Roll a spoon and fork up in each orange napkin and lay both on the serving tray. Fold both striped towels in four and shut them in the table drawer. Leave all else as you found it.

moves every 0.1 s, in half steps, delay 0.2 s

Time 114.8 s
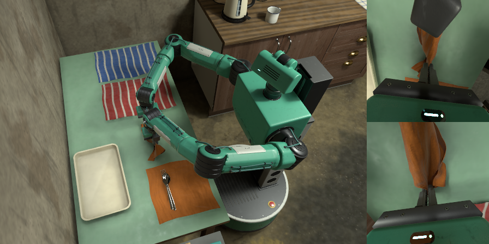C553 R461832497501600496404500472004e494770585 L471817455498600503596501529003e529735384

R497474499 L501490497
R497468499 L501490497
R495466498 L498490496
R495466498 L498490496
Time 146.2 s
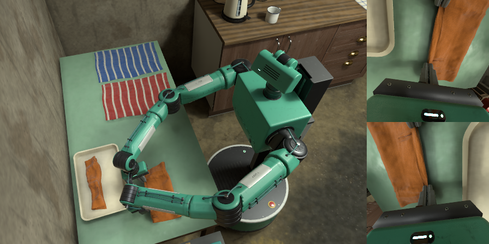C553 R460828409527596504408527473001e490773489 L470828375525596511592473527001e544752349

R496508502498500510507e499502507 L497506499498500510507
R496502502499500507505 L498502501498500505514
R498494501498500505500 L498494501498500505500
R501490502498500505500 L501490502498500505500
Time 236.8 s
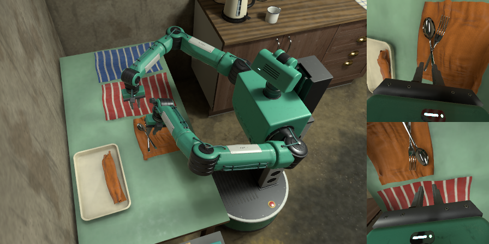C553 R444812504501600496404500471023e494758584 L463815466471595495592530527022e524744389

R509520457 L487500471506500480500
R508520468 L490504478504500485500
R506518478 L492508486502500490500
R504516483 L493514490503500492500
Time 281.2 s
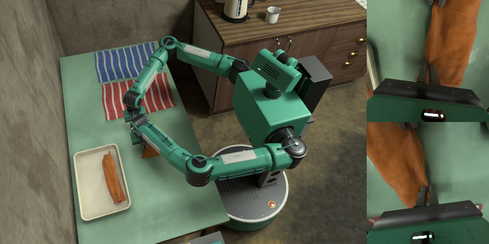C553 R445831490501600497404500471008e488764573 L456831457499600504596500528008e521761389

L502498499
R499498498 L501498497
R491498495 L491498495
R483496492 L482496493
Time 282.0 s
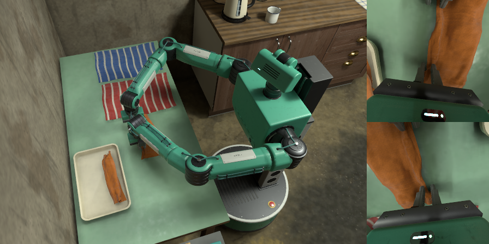C553 R441831488501600497404500471016e487764570 L452830456499600504596500528019e520763391

L502498499
hold
hold
hold
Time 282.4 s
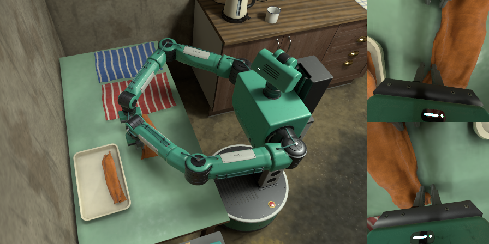C553 R439830488501600497404500471016e486764570 L451830455499600504596500528019e520763391

R503478503500500500508 L505478496500500500505
R503460507500500500514 L506460493500500500511
R504454509 L510454489
R507460512500502500504e507480510 L516460491500500500504
R514470516 L522470490e505476487
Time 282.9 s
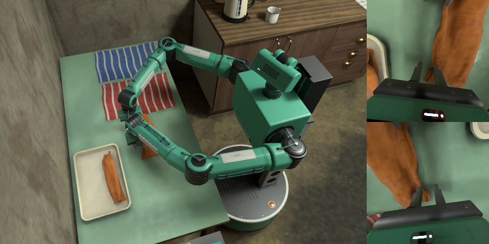C553 R440826489501600497404500471030e487762571 L451826455499600504596500528030e521760390

R522480521500500500507 L532480493500500500507e508480479
R531488526 L542486490
R537492530500500500507 L550494489500500500508
R541492532 L554494489
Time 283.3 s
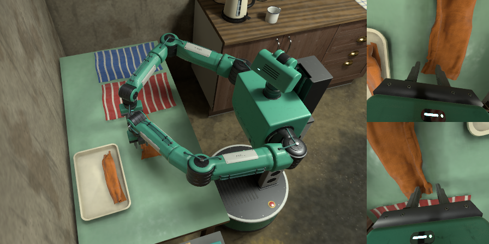C553 R443820493501600497404500472041e490759576 L456820453498600503596500528041e523755384

R541492534500500500507 L557492490500500500506
R541494534 L557492490
R541494532500500500505 L554494489499500498505e514488472
R537494530 L548496490
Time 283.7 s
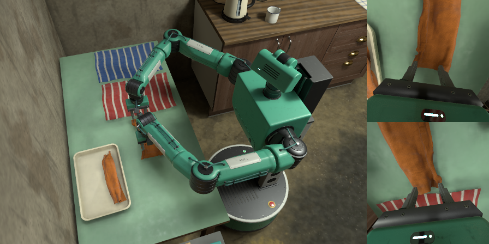C553 R450819499500600497404499472055e493759583 L466819451498600503596501528055e526754378

R531494526 L542494492
R520496515 L526494495
hold
L502500499
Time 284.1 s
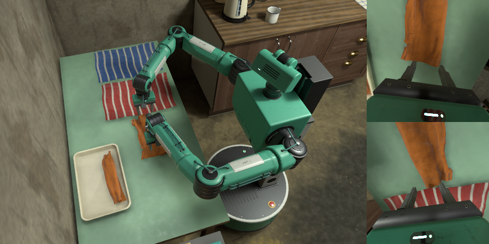C553 R457819506500600496404499472060e499760592 L476818450499600503596500528060e529751371

hold
R502498499500498500503 L504500500
R498502496500494500500 L507504501500496500500
R492506492500488500505 L512510501500490500497
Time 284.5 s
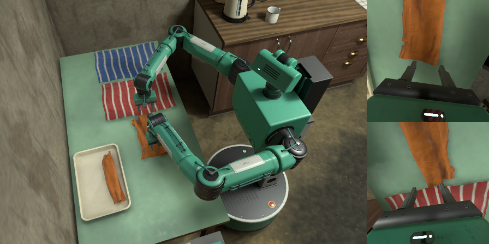C553 R457819507501600496404499472060e499760592 L477819449499600503596500528060e529752371

R487512490500484500500 L514516502500486500500
R484512489500480500503 L515520504500484500500
R485510491500482500500 L515518504500486500500
R489510494500486500500 L514516502500488500500
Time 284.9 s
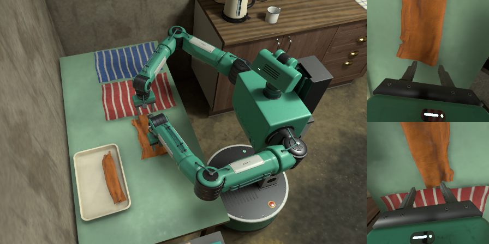C553 R455821505501600496407500463068e497761590 L479821450499600503594500535057e529753371

R496516495500492500500 L509518500
R499524498501496502500 L504522500
R502530499e495506493 L503526501e497510503
R502534499 L502528499
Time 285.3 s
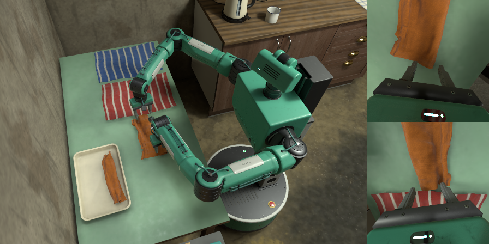C553 R453824504502600497411500455068e496763588 L480826451499600503591500542057e529755371

R502532499 L502526499
R502528499 L502522499
L502512499
R504502498500500500500 L504504498
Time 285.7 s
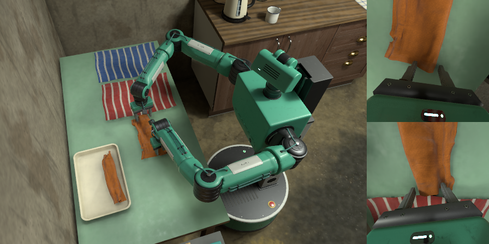C553 R453831504501600497411499455068e496765588 L480832451499600503591500542057e528757372

hold
R502502499501500497495 L504500498500498500495
hold
R504502500
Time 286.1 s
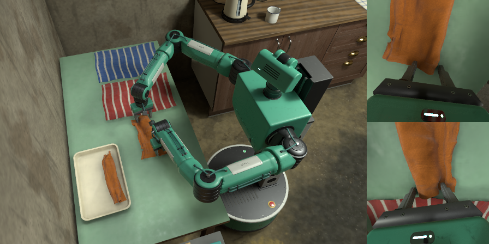C553 R453832504501600497411499455065e495765587 L480832451498600503591501542057e528757372

R504502500500500500500
hold
hold
hold
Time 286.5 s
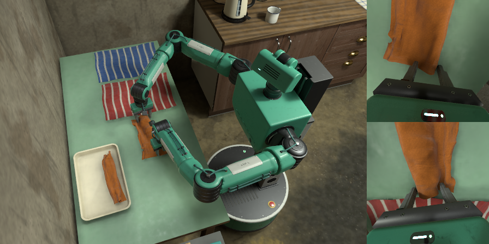C553 R453832504501600497411499455063e496765588 L481833451498600503591501542052e528757371

R504502500501500497493 L502500499502500499494
hold
hold
hold
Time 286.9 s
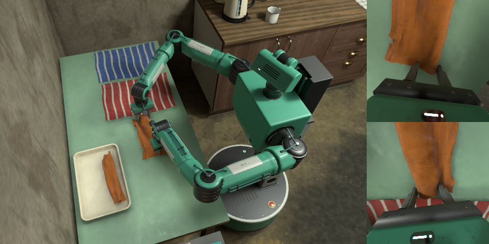C553 R453832504501600497411499455056e496765588 L480832451498600503591500542046e528757371

R502502499500500500492 L502500499500500500492
hold
R504502500
R504502500501500497500
R504502500501500497497
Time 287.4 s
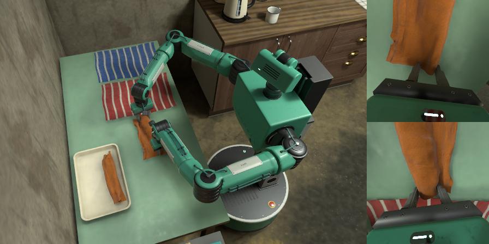C553 R453832504500600496411499455048e496765588 L480832451498600503591500542038e528757371

R504502498501500497509
hold
hold
R503502501500500500492 L502500499500500500492
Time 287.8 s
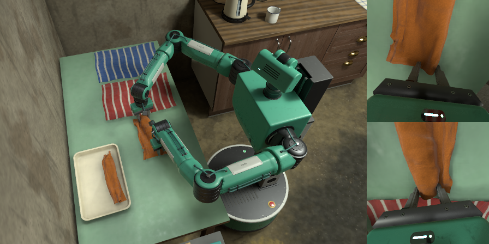C553 R453832504501600497411499455047e496765588 L480832451498600503591500542038e528757371

hold
R502502499502500499493
R504502498
hold
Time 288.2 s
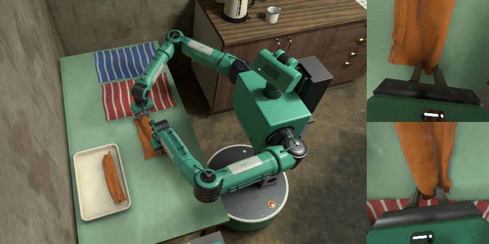C553 R453832504500600496411499455037e496765588 L480833451498600503591501542030e528757371

R504502500499500498500
R504502500499500498492 L502500499500500500492
hold
hold
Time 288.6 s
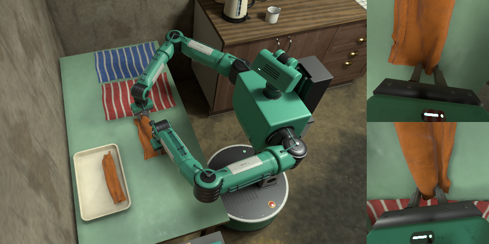C553 R453832504501600497411499455029e496765588 L480833451498600503591501542030e528757371

hold
R504502498502500499492 L504500498502500499492
hold
R502502499499500498497
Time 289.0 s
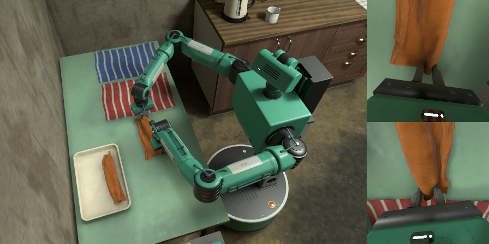C553 R453832504501600497411499455021e496765587 L480833451498600503591501542015e528757371

R503502501499500498500
hold
R504502500500500500492 L502500499500500500494
hold
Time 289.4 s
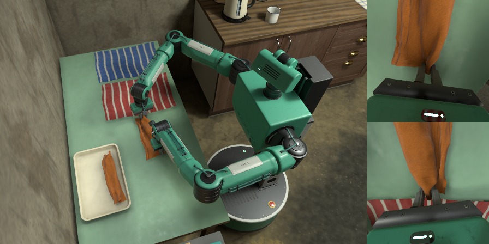C553 R453832504501600497411499455018e496765588 L481833451498600503591500542015e528757371

hold
hold
R502502499502500499496 L502500499500500500497
hold
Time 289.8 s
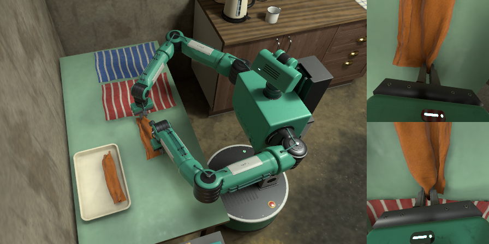C553 R453832504501600496411499455011e496765588 L481833451498600503591500542008e528757371

hold
hold
R504502500499500498497 L502500499500500500497
hold
